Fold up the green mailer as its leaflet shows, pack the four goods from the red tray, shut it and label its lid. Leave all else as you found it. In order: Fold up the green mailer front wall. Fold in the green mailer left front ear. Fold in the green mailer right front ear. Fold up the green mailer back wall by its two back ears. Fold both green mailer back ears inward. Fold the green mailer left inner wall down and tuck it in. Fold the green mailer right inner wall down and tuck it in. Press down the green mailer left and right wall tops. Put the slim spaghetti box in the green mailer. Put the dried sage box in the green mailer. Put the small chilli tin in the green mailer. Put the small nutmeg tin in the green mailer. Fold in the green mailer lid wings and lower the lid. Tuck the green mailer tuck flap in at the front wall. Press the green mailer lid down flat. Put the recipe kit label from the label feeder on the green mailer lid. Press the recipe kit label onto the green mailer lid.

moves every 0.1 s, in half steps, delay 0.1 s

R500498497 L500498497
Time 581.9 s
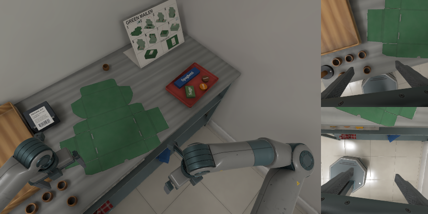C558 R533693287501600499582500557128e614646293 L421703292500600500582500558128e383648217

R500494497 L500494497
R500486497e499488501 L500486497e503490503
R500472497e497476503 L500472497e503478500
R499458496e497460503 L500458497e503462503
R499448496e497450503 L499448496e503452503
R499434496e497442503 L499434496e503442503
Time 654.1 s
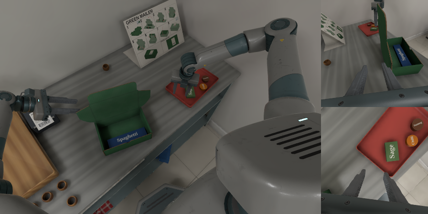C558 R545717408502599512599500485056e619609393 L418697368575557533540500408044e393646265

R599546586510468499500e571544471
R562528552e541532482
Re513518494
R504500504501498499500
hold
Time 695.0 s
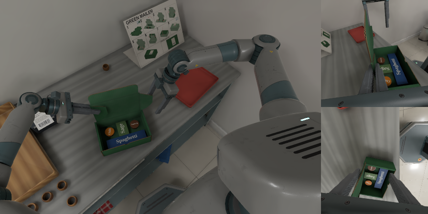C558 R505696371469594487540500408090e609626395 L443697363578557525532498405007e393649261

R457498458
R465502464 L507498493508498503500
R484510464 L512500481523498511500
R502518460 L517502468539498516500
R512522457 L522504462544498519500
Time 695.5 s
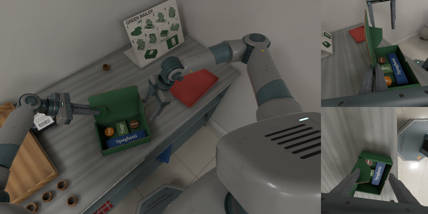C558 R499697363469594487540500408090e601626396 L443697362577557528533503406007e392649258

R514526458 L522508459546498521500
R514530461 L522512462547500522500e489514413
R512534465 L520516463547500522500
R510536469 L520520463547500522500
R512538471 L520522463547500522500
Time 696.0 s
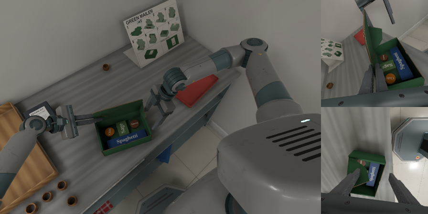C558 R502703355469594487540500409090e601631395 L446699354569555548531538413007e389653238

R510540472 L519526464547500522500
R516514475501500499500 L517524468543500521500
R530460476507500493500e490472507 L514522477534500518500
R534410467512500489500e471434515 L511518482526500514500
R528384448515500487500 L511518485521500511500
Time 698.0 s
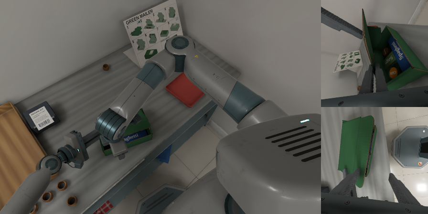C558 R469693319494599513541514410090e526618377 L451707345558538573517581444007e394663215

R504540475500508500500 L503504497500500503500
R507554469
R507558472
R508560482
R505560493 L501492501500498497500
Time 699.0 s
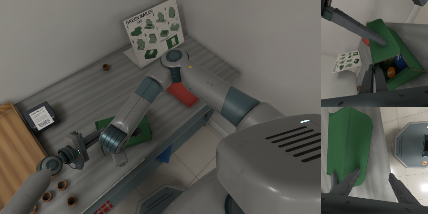C558 R469710318494599515537516409090e524630374 L451709344557539572515582444007e394663215

R493532525 L507500493511500501500
R499532511499500501500 L511510488520500504500
R504534499 L511518485526502509500
R508534488 L512524484531502510500
R515524484 L511524485531502510500
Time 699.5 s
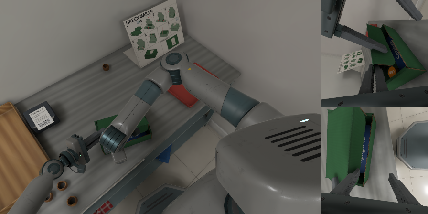C558 R467716322493598518537519409089e525633374 L451710344555534576513586451007e398669211

R538480488492500497500 L509520486521500508500
R561434502483500493500
R570416537482500492500e576446564
R566432562483500493500e587448564
R539470567e572472548
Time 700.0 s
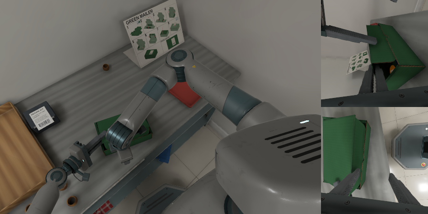C558 R475712321496599511538512408090e531631379 L451713342554524581509594466007e406679205

R515502556
R501514534
hold
hold
L503500497500502500500
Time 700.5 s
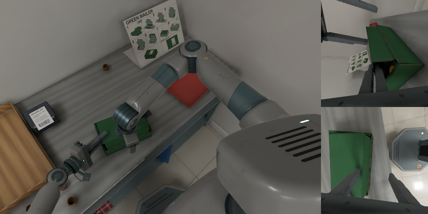C558 R479710331497600506538507408089e541628385 L452714342553525581508594466007e406679205

R503502500
hold
hold
L504502496500502500518
L500504492
L490498477
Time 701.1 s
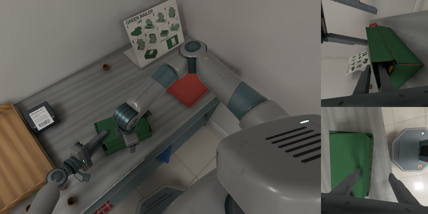C558 R479710331497600507538507408090e541629385 L452714342554525581508594466025e406679205

L475488458
L456476432e509482433
R503504500 L445470418501502504500e516480419
R505516503500492500500 L442470442501508526500e492462449
R509532508500486500500 L447472477501516550500
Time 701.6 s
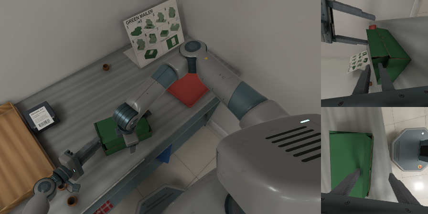C558 R479710331497600507538507408090e541628385 L445712332554525580507594466025e408676195

R511546506500486500500 L450474510502520568500
R508550503 L449476521501522577500
R507550499 L452476521501524579500
R504544496 L451474520501524579500
R504538496 L449476518501522579500e462452545
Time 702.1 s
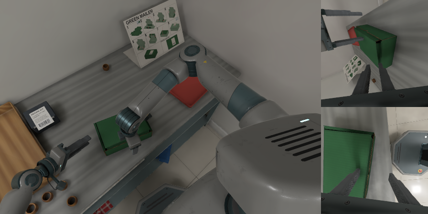C558 R480719332497600507544507411089e542633385 L433706332547551573455584470025e398663197

R503532497 L448478520501522579500e469462544
R503522497 L448482520501522579500
R503508497 L449484521501524579500
R503484497 L448488520501524579500
R503460503 L445492520501522579500
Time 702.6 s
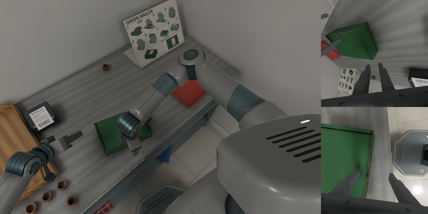C558 R480724332497600508544508411090e542637384 L422703336522571567412545482025e391655206

R506434527496500498500 L445494520503522578500
R510424553 L447496518503522578500
R514428576496500498500 L447498518501524579500
R515436589496500498500 L447502518501524579500
R514450597496500498500 L447506518501522579500
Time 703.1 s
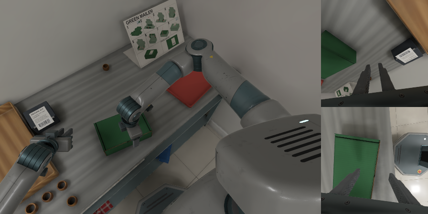C558 R481711341498600505544506410090e547629388 L409702340491574567401489499025e390655213

R514464603496500498500 L448510517503522578500
R515478607496500498500e560472522 L448514517503522578500e503510519
R518484610496500498500 L451518517501522579500e495494521
R518488610496500498500 L455522519503524581500e490484528
R517488606 L458528519503524581500e496494528
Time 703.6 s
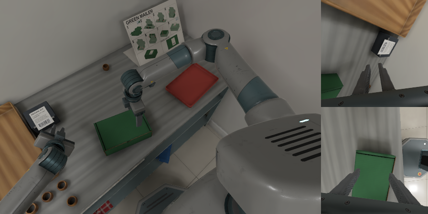C558 R484705363499600501544502410090e561622394 L398706344463560571424436514025e391657217

R513492574499500499500 L465534518503524578500e503508527
R508494539 L471542518501522577500e510524529
L473562521502520565500e518540532
L475574523501516552500
L482560516501510531500
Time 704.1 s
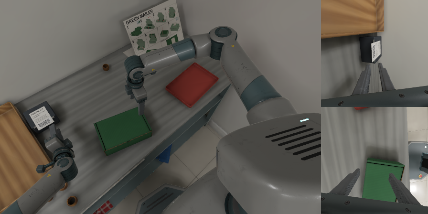C558 R485704375500600500544500410090e567620395 L390716348449534579471407522025e391659222

L493532507
hold
hold
hold
hold
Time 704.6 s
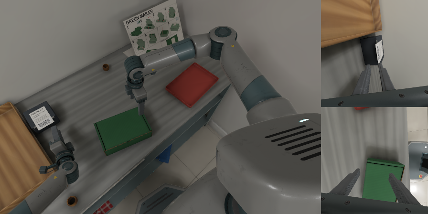C558 R486704375500600500544500410090e567620395 L388722350449529581481404523025e394664225

hold
L501496501
L503496503
hold
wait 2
R503500497500500500460 L476496521500500500503
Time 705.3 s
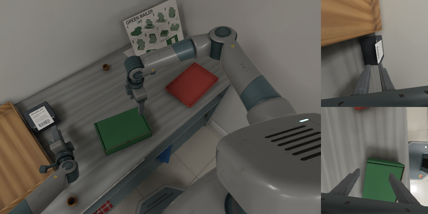C558 R485704375500600500544500410090e567620395 L388722350449529581481404523025e394664225

R503500497500500500460 L454494541
R503500500500500500460 L443494553501500501500
R503498500500500500460 L452496545
R503498500 L470496529
hold
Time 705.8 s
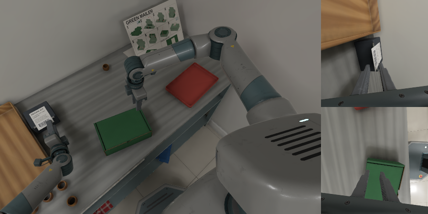C558 R485704375500600500544500410017e566620395 L380721358448529581481404522028e393664230

hold
hold
hold
hold
L501498499
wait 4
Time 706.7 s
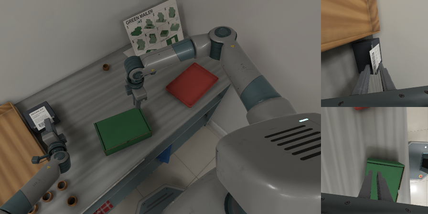C558 R486704375501600500544500410014e566620395 L378721359448529581481404522028e393663231

L504498499
hold
hold
L504498499500500500472
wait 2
L503506497
L504508496
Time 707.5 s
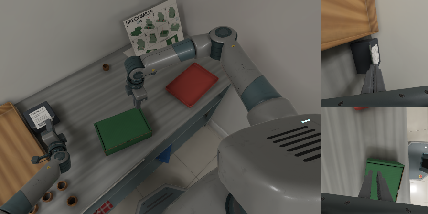C558 R486704375500600500544500410014e566620395 L378720359448527581482404521000e393663231

L506504495
L509494492
L514478485
L521460476
L527438468
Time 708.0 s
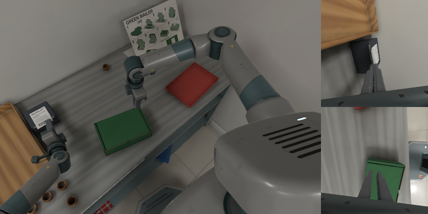C558 R485704375501600500544500410014e566620395 L378719359448528581482404521000e393663230

L540422472e476450492
L565408485e472438511
L594414494500504500500e480448531
L622438498501508501500e489466550
L640468498503510503500e501494558
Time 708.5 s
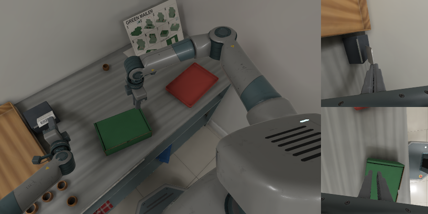C558 R485704375501600500544500410014e566620395 L391702354449529581482404522000e388653229

L650484497503512503500e510506574
L653494497503512503500e517516582
L654496499503514503500e523516595
L654498499504514502500e530516605
L654498499504512502500e536522610
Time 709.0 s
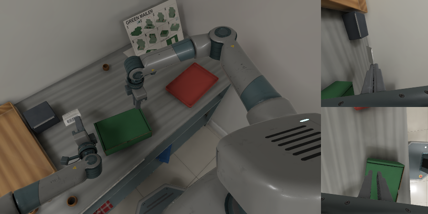C558 R486704375501600500544500410014e566620395 L423700354456526586485404522000e390653243

R490498495 L653498497504512502500e548538602
R468498485 L653500497503512503500
R448498474 L652504496503512503500
R435498469 L652510496503514503500
R432498469 L649522496503512500500
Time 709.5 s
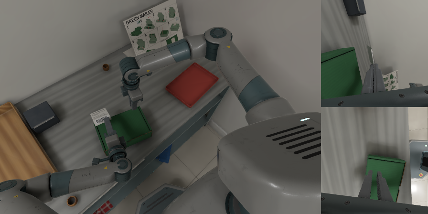C558 R481704373500600500544500410014e562620394 L452700354463524590489403521000e400662264

R434498471 L645538497503508500500
R446498476 L619538498
R467498484 L574526498
hold
L509502498
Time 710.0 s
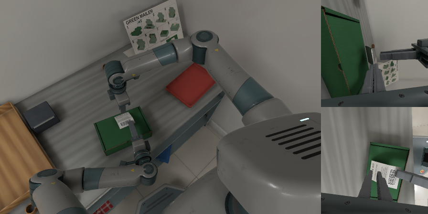C558 R468704368501600500544500410014e549621390 L479707354468522592490403520000e419677276

hold
hold
hold
hold
hold
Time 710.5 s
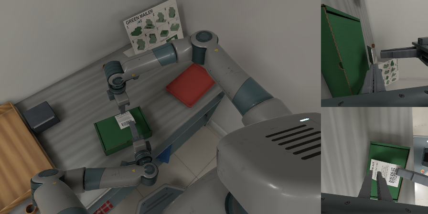C558 R468704368500600500544500410014e549621389 L479707354468522592490403520000e419678277

L499498499
hold
hold
hold
R506510489499500501500 L508518488
R509524484 L513536478
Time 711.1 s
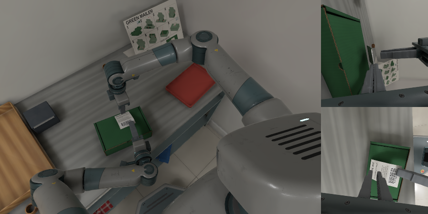C558 R468704368500600500544500410014e549621389 L479707354468522592490403520000e419678276

R509540484 L516546475
R506546489 L511544479
R503552495 L509540484
R501554499 L506534486e507510496
R501552499 L505522490e504504499
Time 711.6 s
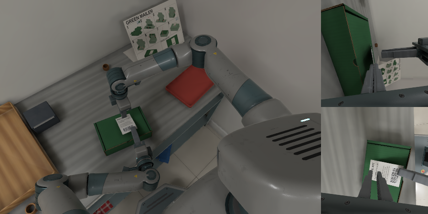C558 R469712366500600500544500410014e549626389 L481715350468522592490402520000e422683273

R501546499501500501500 L503510495
R501538499
R502530496
hold
R501506499
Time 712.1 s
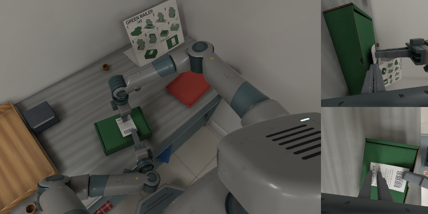C558 R469722366500600500544500410014e549632388 L482718349468522592490403520000e423684273

hold
hold
L501498499499500501510
L501498499499500501509
hold
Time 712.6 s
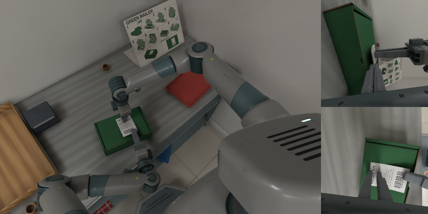C558 R469722366500600500544501410014e549632388 L482718349468522592490403520010e423683273

hold
L500498492
L498498477
R502498496 L494494463
R503484495 L491488451
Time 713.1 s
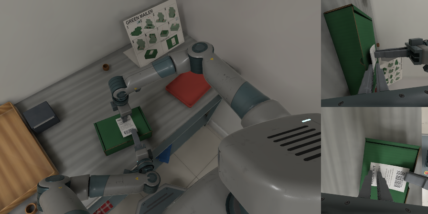C558 R469722366500600501544501410014e549632388 L482718348468523592491403521009e422684273

R510476478 L475476448
R524476452 L445466445
R529494442 L417456446
R524518455 L400454445
R511530477 L395454446e404420422
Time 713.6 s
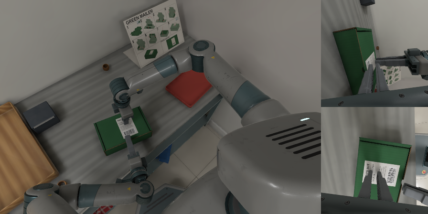C558 R472719360499600500544501410014e550631389 L474713337468523592491403521009e414680264

L394454447e408414416
L416462457e428426428
L449476473e457454452
R503498497 L479488489e483480481
R504484496
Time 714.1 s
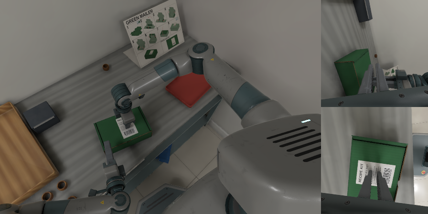C558 R473722357500600501544501410015e550633388 L454705327468523592490403521009e397665248

R513476478
R524476452
R530494441
R522518456
R513528478e496516496
